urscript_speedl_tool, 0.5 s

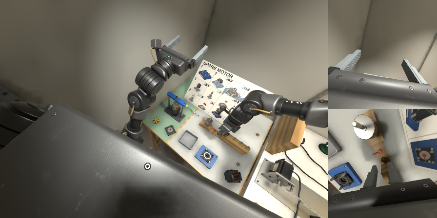R 346 676 273, -2 100 1, 79 1 62, 27. L 96 248 434, 68 -20 71, 71 -7 -70, 110. Base. Camera 750, 0 85 53, 100 0 0

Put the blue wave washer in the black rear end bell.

speedl(in_tool([0.001, 0.003, 0.039, 0.00, -0.03, 0.01]), a=5) # right
rq_move(192) # right
speedl(in_tool([0.000, 0.000, 0.000, 0.00, 0.00, 0.00]), a=5) # left
rq_move(0) # left
set_base([0.000, 0.000, 0.000])
